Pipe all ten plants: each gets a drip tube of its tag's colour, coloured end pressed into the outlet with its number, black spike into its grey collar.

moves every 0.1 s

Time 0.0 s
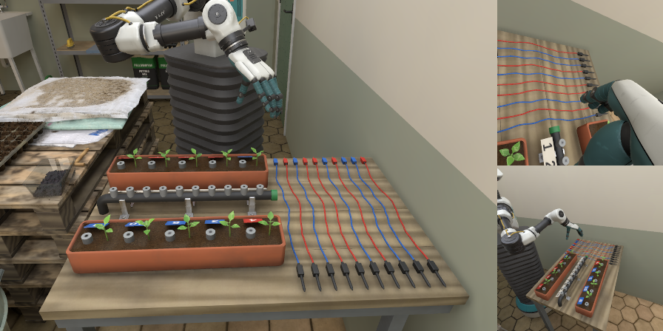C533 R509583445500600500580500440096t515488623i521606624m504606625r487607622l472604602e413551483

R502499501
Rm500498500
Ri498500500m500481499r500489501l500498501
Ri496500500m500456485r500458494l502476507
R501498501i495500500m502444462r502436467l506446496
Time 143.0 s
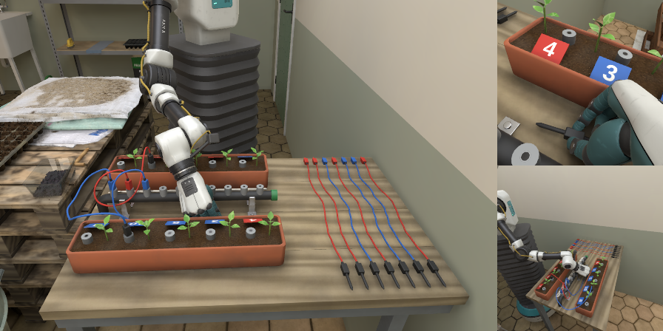C533 R484646409544589511516504401000t515537624i516558625m506543569r490540562l479539556e433587503

R501497499i506469484m500500497r500500497
R501493499m500500497r500501497l500500498
R501487499
R501479500m500501498r500501497l500500498
R500471500t504528487i506472486m500501498l500501498
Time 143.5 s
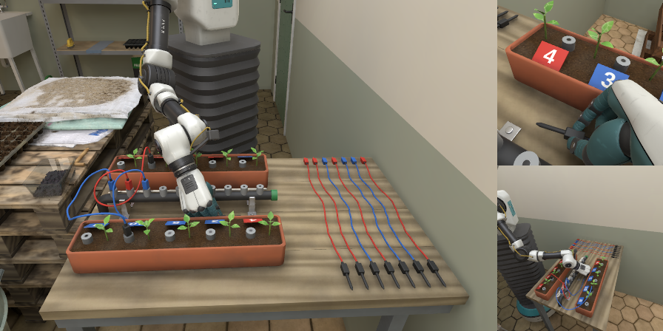C533 R484642409544589512516505401000t515537624i516558625m506543565r490541558l479540553e432587503

R500465501500499501500t503521491i504479491m500501498r500501498
R500460501500499502500t502514495i503486495m500501498r500501498
R500455501499499504500l500501499
R500449499499499506500t502518493i502482493m500501499r499501499
R500449499499498507500t503521492i502479491
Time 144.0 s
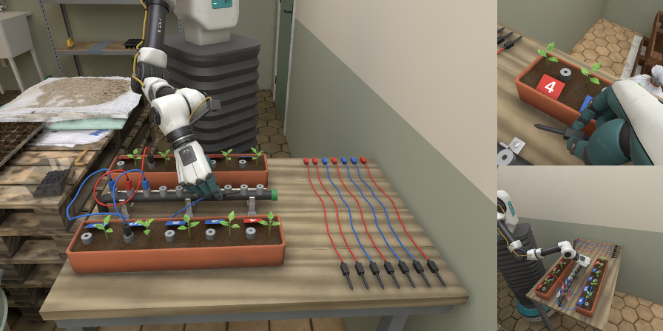C533 R484622408539591512517505402000t515537624i517559625m506545563r490542556l478541551e428585501

R500452499499498507500t503524490i503476489
R499463500499499506500t504527488i505473487r500501500
R498474500499500505500t504526489i505475488
R498484501t503518493i502482493
Rt503514495i502486495
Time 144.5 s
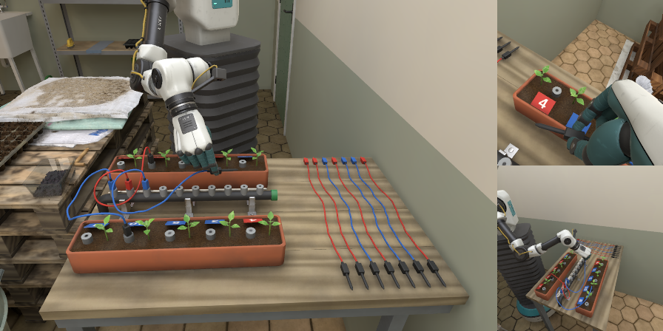C533 R482606407530595510518505402000t515537624i516559625m507545562r490543556l478542551e429582496

hold
hold
hold
hold
R501498502
hold
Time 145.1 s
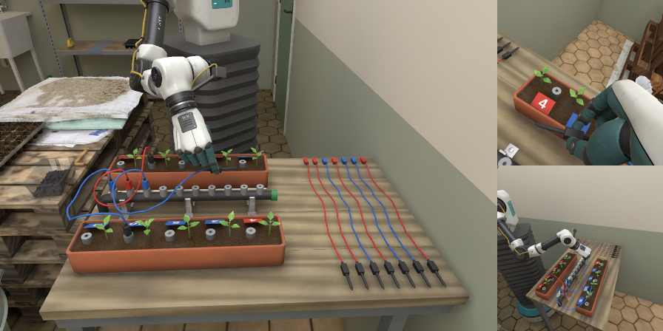C533 R482605408530595510518505402000t516537624i517559625m506545562r490543556l478542551e429582496

R501498502
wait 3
B500500505
B500500517
B500500529
B500500531
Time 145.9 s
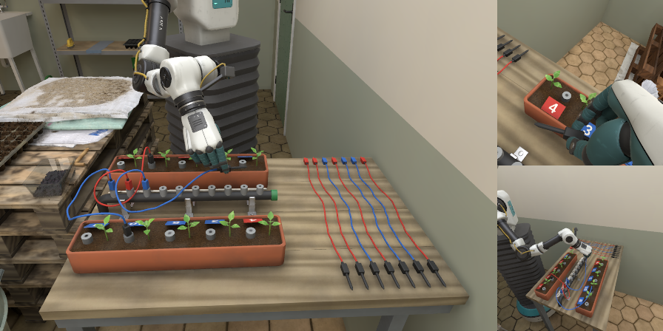C533 R490605408530595512522505403000t516537624i517559625m506545562r490543556l478542551e433582494

B500500521
hold
hold
hold
hold
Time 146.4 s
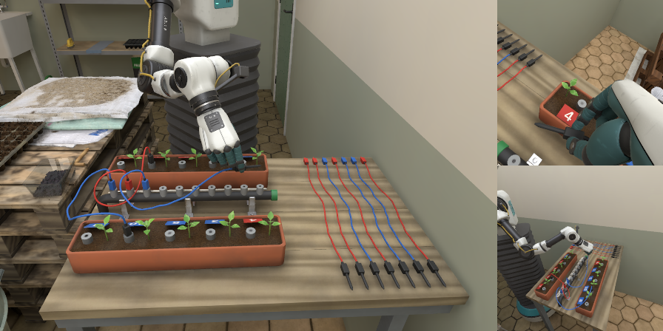C533 R496605409529595513526505404000t516537624i517559625m506545562r490543556l478542551e436582493

hold
hold
R496497500499500502500
R489495499498501505500
R478492496496502511500
R470490492494502515500
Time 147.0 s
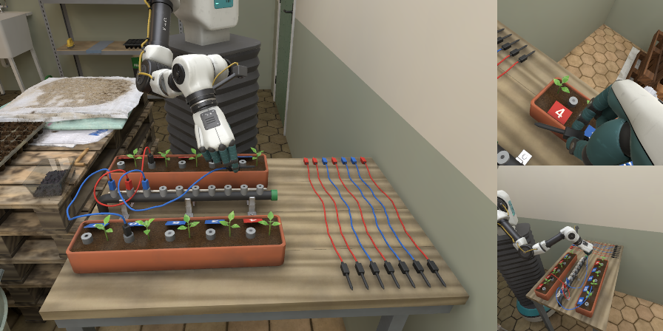C533 R491604408522597510524504403000t516537624i517559625m506545562r490543556l478542551e435581493

R463488488493501520500
R458487485493501523500t503514495i501485494
R455487483492502525500t504516494i502483493
R454488482492502525500t504519493i502480492
R454490483493502526500t503523491i503477490
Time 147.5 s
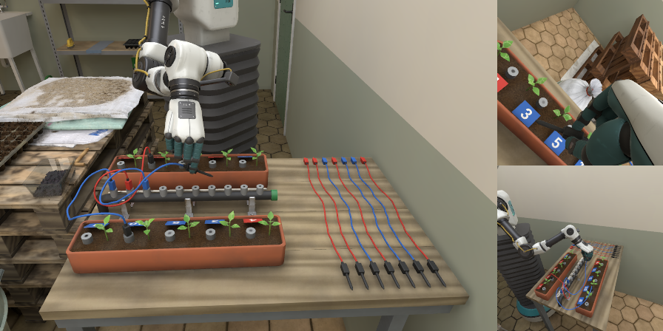C533 R468599399483598496521500402000t517536624i517559625m507545562r490543556l478542551e433579489

R453491483493502527500t503526489i504475488
R454492482493502527500t503529487i505472486
R453493481493502527500t504531485i504468483
R453494482493502527500
R452497482493502527500i506469484
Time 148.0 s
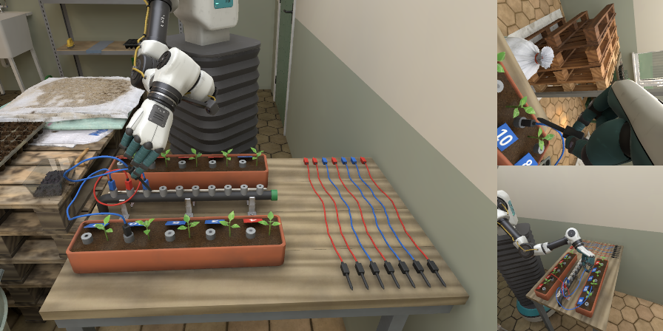C533 R442595388440579487517497402000t518537624i516558625m507545562r490543556l478542551e433577487

R453500483494502526500t503531485
R456504484494501525500
R464514488495500521500
R472525492497499517500
R483533496498498512500
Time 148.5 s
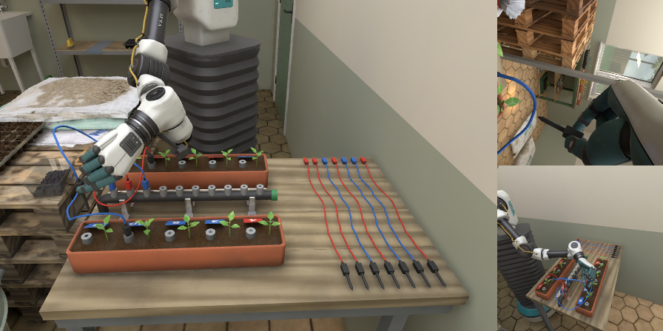C533 R420600380414548483517496402000t518537624i516558625m507545562r490543556l478542551e432576487

R491536499499497508500t501528487i506472486
R497530502500498504500t500525489i505475488
R499522502t499517494i503482493
R500512501t499514495i503485494
R500506501
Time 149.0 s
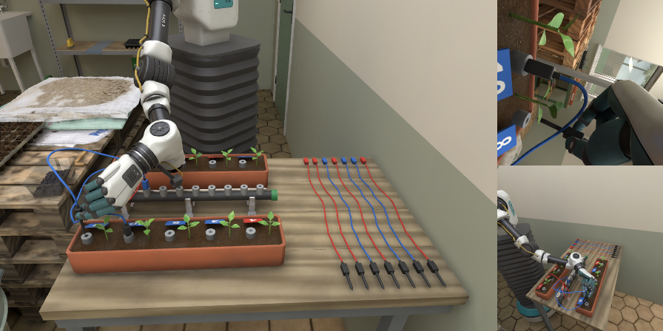C533 R418614379411541480520497402000t517536624i516558625m507545562r490543556l478542551e436577487

hold
hold
hold
hold
hold
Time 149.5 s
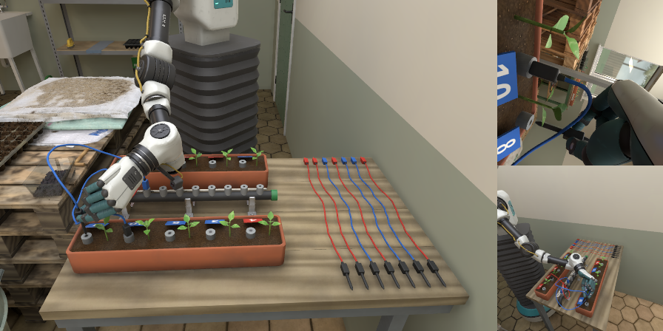C533 R418615379411541480520497402001t516536624i517559625m506545562r490543556l478542551e436577487

R499497502
hold
hold
R500497502
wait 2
R500498501500503500500
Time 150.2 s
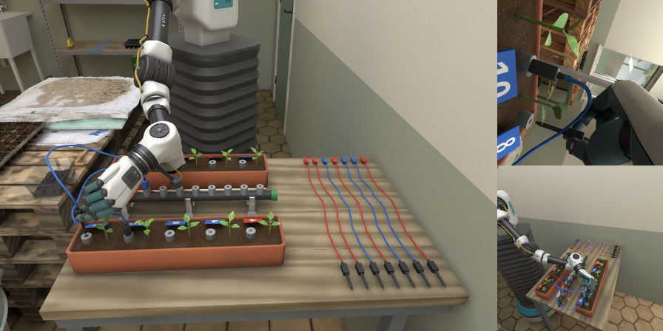C533 R417615379411541480520497402001t516536624i517559625m507545562r490543556l478542551e436577488

R500500501499506500500
R501502501499506500500
R501503502500505501500
R500502502
R500502502
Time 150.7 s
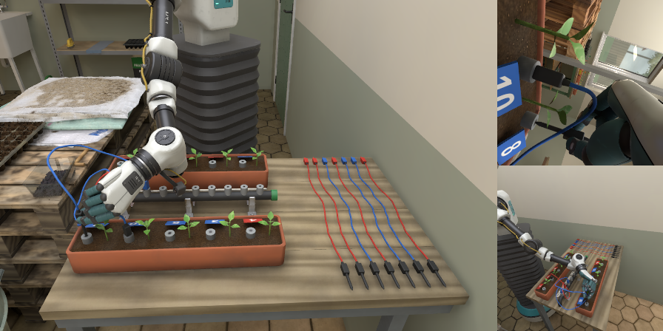C533 R418617379409540488512496401001t516536624i517559625m506545562r490543556l478542551e442573484

hold
hold
hold
R500501503500498498500
R500504503500497497500
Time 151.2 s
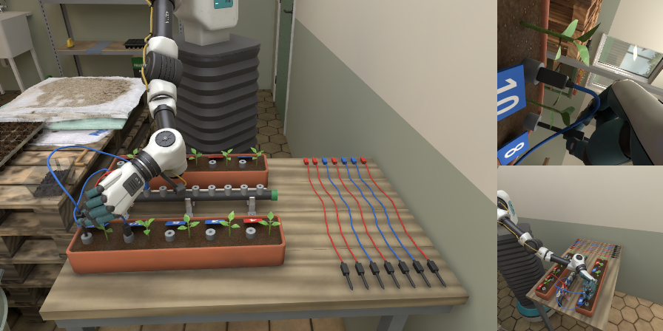C533 R418618379410541487513496401001t516536624i517559625m506545562r490543556l478542551e442574484

R499505503500496497500
R499504502500496497500
R499505503500496497500
R500505502500497497500
R500507503501497497500t503516494i502483493
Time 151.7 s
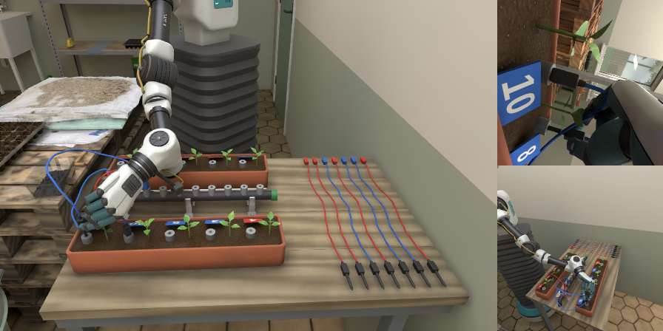C533 R417621379413546481519495402000t515536624i516559625m506545562r490543556l478542551e438576487

R500508503501496498500t504519493i503480492
R500507503501497498500t504523491i504477490
Rt505526489i505474488
Rt505529487i505472486
Rt506531485i506469484
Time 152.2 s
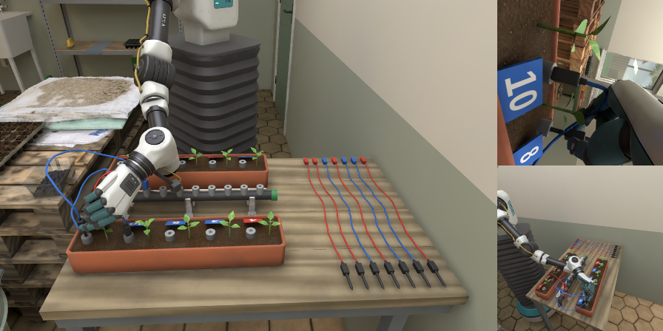C533 R417622379415548478522495403000t514537624i516558625m507545562r490543556l478542551e435577488

Rt505524490i505476489
R500501502501500499500t501508497i501492497
R500497502501500496500t500499500i500501500
R498495501503500489500t500497500i500503500
R497494501505500481500
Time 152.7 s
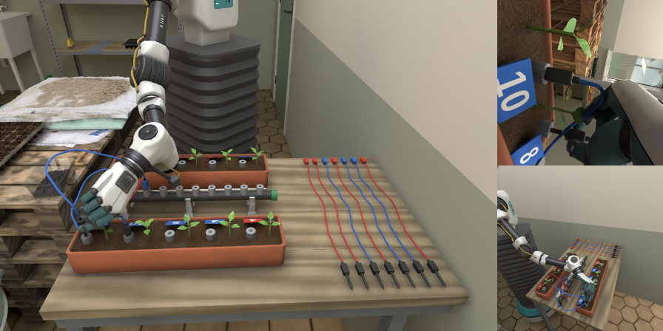C533 R417622379421558480521495402004t514534624i516561625m507545562r490543556l478542551e432578488

R496492501507500473500
R495491501508500469500i499500500
R495490501508500468500i500499500
R495489500508500467500t501498500i500500501m500499504r500498504l500499503
R495487500508500467500t500498500m500499505
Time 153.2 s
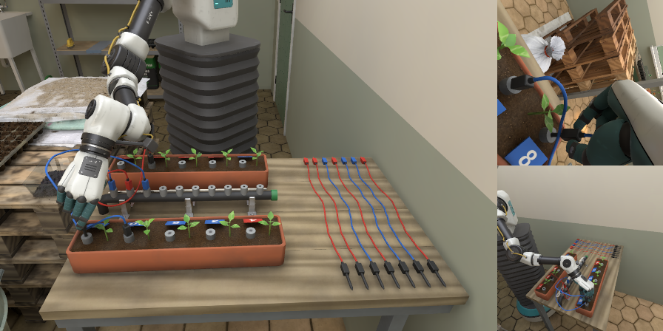C533 R416619379463593490519497402005t515533624i516562626m507544564r490542558l478541552e415571487

R495487500508500469500t500498500m500499504r500499504
R497489501507500473500m500498504r500500504l501498503
R498490501506500478500i499500499m500498504r500500504l501498503
R499493502504500486500m500498504l501498503
Rm500500502r500500502l501499502
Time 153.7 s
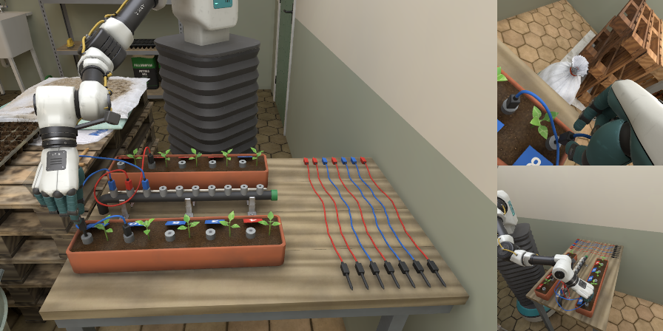C533 R415616379499600500519500402005t515532624i515562625m507541571r490541563l479538557e404560483

Ri500501500m500500502r500500502l500500502
R501499502m500501502
Rt500504500i500496500m499502503r500499502l500501502
R500498501499497500500i500496500
R500497501499493500500i500496500
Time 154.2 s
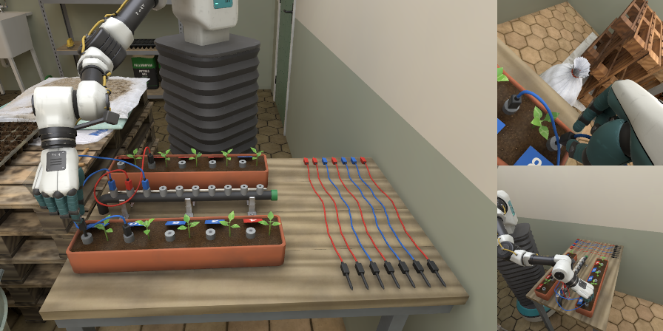C533 R415616379500600500522500402002t515535624i516559625m506543574r490540566l479539559e404559483

R500497501500493500500t500504500i500496500
R500497502500494500500t501503499i501496499
R500499502t502513496i503486495m500500498r500500498l500500498
R500499502t501504499i501495499m501500500r500501500l501500500
R501500502t501515494i502485494m500500498r500500498l500500498
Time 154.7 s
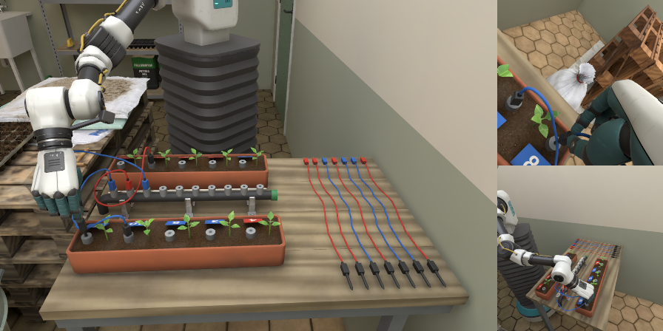C533 R415616378500600500529500404000t516538624i517554625m506544573r490540565l479539558e405558482

R501501503t502526488i504475487m500500497r500500497l501500497
R501505503t504530485i506471484r500500497l501500497
R500509503m500500497r500500497l501501498
R500513503t503528486i505474485m500500497r500500497l500501498
R500517504t503527487i505475486m500500497l500500498
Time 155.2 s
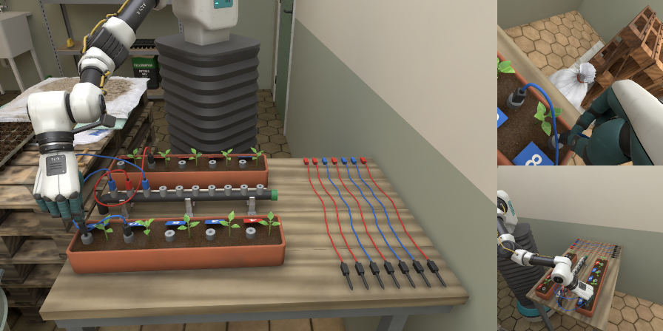C533 R415619379500600499529499404000t516541623i517552624m506544569r490540561l479540555e406559482

R500517503t503525488i505476487m500500497r500500497l500500498
R500513503t502523490i504478489m500500497r500501497l500501498
R500509503t502522491i504480490m500500497l500501498
R500510504t502520491i504481491m500500497
Rt501519492i503482492r499501499l500501499
